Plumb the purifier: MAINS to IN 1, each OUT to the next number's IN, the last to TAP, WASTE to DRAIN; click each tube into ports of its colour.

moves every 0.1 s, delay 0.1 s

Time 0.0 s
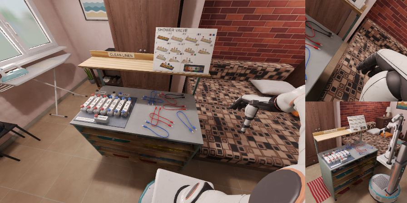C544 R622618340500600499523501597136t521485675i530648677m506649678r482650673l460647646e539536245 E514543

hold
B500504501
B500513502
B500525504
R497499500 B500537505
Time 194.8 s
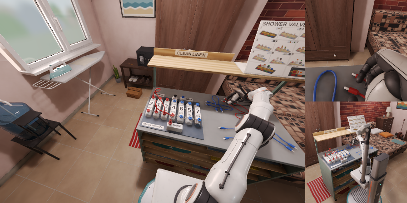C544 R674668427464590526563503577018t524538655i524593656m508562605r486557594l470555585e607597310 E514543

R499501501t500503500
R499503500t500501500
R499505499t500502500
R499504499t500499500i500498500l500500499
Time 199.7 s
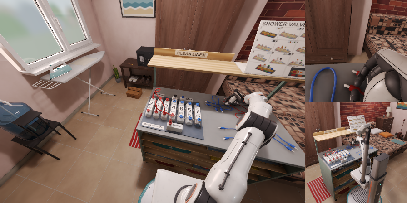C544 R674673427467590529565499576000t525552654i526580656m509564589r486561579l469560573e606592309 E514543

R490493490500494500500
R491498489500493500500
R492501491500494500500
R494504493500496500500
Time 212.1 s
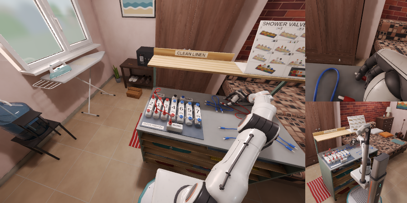C544 R673669425465590527554496584038t518527672i522612675m509562605r486557594l470556584e608594308 E514543

R490498485t504495503
R490499484t503494503
R490499484t502495502
R489499484
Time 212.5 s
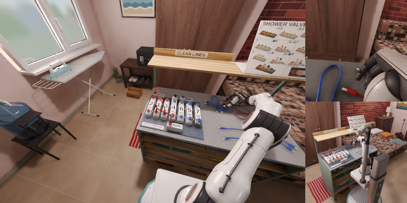C544 R669669418465590527554495584042t521523674i522612675m509562605r486557594l470556584e605582303 E514543

R491499487t500497500
R495499493
R498499498t500499499
Rt500501499
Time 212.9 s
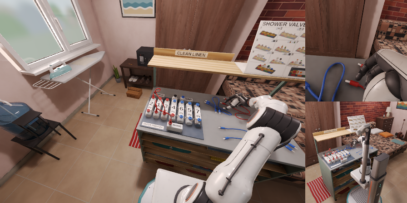C544 R667669414465590527554495584045t522521674i522612675m509562605r486557594l470556584e603578302 E514543

Rt500503499
R499499500t500503499i500496493
R500499502500499500500t500505493i501490483
R501498504t501509484i502489483
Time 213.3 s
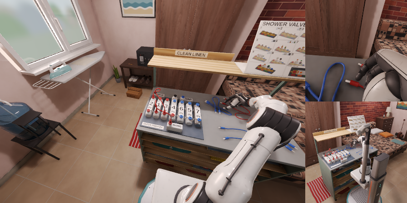C544 R667669415465590527553496584040t522524673i522608671m509562605r486557594l470556584e604579302 E514543

R501498505499500500500t501507483i502490489
R501498505499500500500t502509489i502490497
R501498505t501510496i500494500
R501499504500499500500i501495500
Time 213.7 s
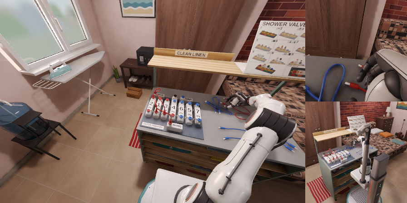C544 R668669417464590525553497585022t524535655i524594657m509562605r486557594l470556584e604582304 E514543

R501499505i500497500
R501499505499500501500
R501499505
R501499505500499500500t500502500
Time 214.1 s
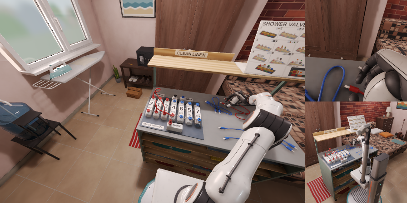C544 R668669419463590524552498585013t524542655i525591657m509561605r486557594l470556584e605585305 E514543

R501498505500499500500t500499499i500497499
R501500503t500499500i500499500
R500502501t500500499i500498499
R499504500t500502501i500500499
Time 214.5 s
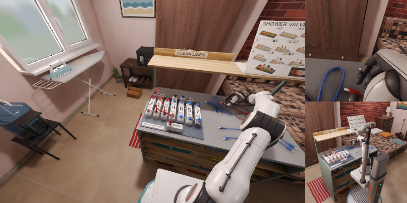C544 R669669421463590523551499586013t524541654i525590657m509561605r486557594l470556584e606589306 E514543

R499505499t500502500i500500499
R499505499i500500501
R500504499i500500501
R499504499
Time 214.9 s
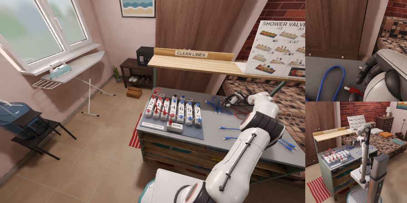C544 R669671421463590523551499586011t524543654i525590656m509561605r486557594l470556584e607590307 E514543

R499504499
R499503500
R499503500
R499502499
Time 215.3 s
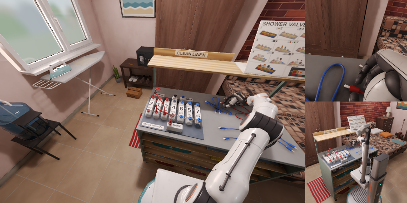C544 R669674421463590523551499586011t524544654i525590657m509561605r486557594l470556584e607591307 E514543

R499502499
R499502499
R499502499
R499502499
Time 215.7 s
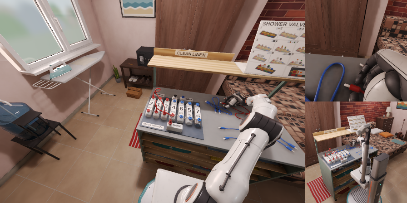C544 R669675421463590524551499586011t524544654i525590657m509561605r486557594l470556584e607591307 E514543

R499504499
R499499499t500500501
hold
hold
hold
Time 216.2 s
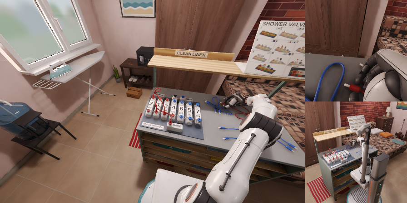C544 R669675421463590523551499586010t524544655i525590657m509561605r486557594l470556584e607591307 E514543

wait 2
Rt500504500i500494500
R499501500
Rt500504500i501494500
R499502499t500503500i501494500
Ri501494500
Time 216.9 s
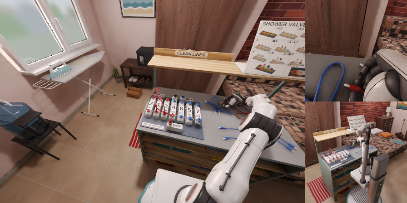C544 R669675421463590524551499586003t525548654i526583657m509561605r486557594l470556584e607592307 E514543

R499503499t499502500i500494500
Rt499499500i500499499
Rt499502499i500497498m500500499r500500498l500500499
Rt500507497i501493496m500500496r500500496l500500496
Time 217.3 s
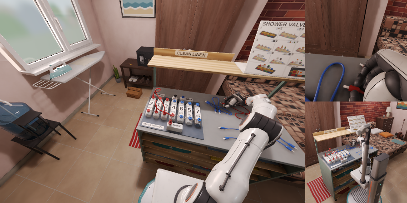C544 R669675421463590524551499586001t525549654i526580656m509561605r486557594l470556584e607592307 E514543

R499503499t500509496i502491495m500500495r500500496
Rm500500495r500500496l501501496
Rt500510497i502491496m500500495r500500496l501501496
Rm500500496r500500496
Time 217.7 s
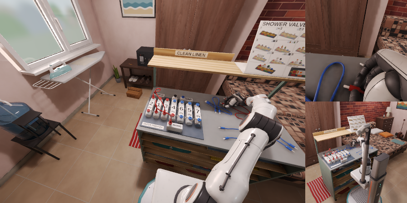C544 R669675421463590523551499586000t526550653i527579656m509562598r486557588l470557579e607592307 E514543

Rm500500496r500501496l500501497
Rm500500496r500501496l500501497
R499496499t501515494i502486493m500500496l500501497
R500490499t502524489i504479487m500501497r499501497l500501498
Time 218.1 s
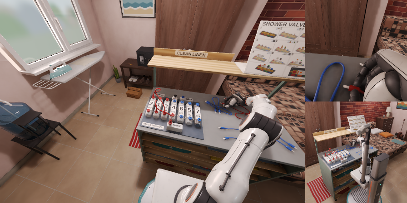C544 R669675421463590523551499586000t525550654i527578656m509562593r486558583l470558575e607591307 E514543

R501480498m500501497l500501498
R501468496t502520490i504481489m500501497r499501497l500501498
R499459489t501515493i503485492m500501496r500501497l500501497
R495456476t501513494i502487494m500501497r500502497
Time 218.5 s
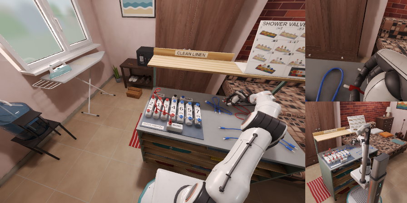C544 R670664419463590524552499586000t525551654i526578656m509563589r486558580l469559572e606585305 E514543

R492455466m500501499r500502499
R489455461t502516492i503484491r499502500l500500501
R488458459499499499500t502518491i504482490r499502500
R487459459498499497500t502521489i504480488m500500501
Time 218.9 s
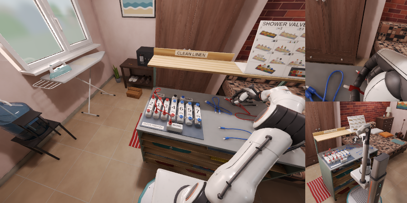C544 R667647406464590525552498585000t525551654i526578657m509564588r486560579l468560572e600570296 E514543

R487460460495498493500t503523487i505478486
R488463464492497485500t503526485i505476484
R488465468490496479500
R488468472488496476500
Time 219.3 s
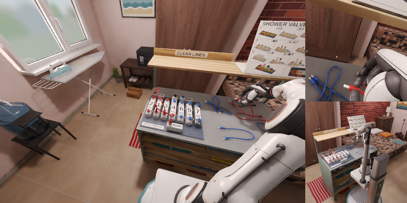C544 R662630388483597516549494587000t525551654i527578657m509564589r485561579l468560572e584549281 E514543

R490470475488497474500
R490471477488496474500
R490471477488496474500
R491472478487497473500
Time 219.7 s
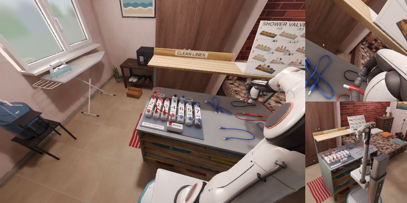C544 R661618376520598501542491590000t525551654i527578657m509564589r485561579l468560572e567540271 E514543

R492471480488497474500
R492470482489497475500
R493469482489497476500
R493466483489497477500
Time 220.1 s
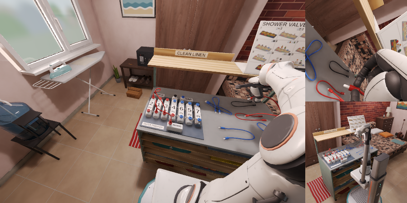C544 R660605368554583488534491593000t525551654i527578657m509564589r485561579l468560572e555536261 E514543

R494466485491498479500
R495468487493498483500
R496475490494498488500
R498486494497500494500
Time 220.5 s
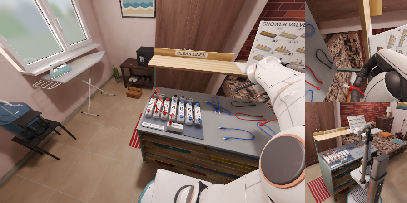C544 R659592362573567483529492595000t525551654i527578657m509564589r485561579l468560572e550536255 E514543

hold
R501500500499500500500
hold
hold
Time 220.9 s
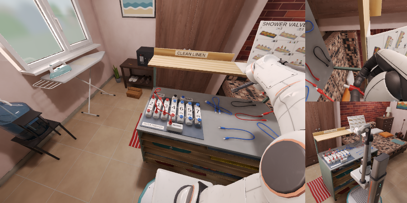C544 R659590361575564482529493595000t525551654i527578657m509564589r485561579l468560572e549536253 E514543

hold
hold
hold
hold
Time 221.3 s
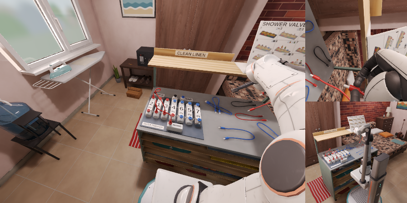C544 R659590361575564482529493595000t525551654i527578657m509564589r485561579l468560572e549536254 E514543

Rt504526485i504477485
hold
hold
hold
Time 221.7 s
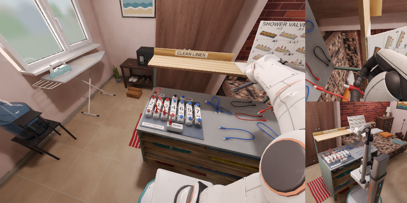C544 R659590361575564482529493595000t525551654i527578657m509564589r485561579l468560572e549536254 E514543

hold
hold
hold
hold
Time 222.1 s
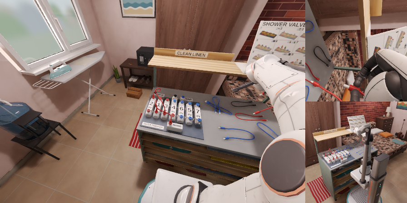C544 R659590361575564482529493595000t525551654i527578657m509564589r485561579l468560572e549536254 E514543

hold
hold
hold
hold
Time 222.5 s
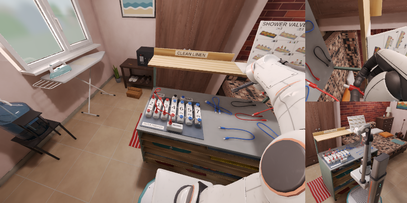C544 R659590361575564482529493595000t525551654i527578657m509564589r485561579l468560572e549536254 E514543

hold
hold
hold
hold
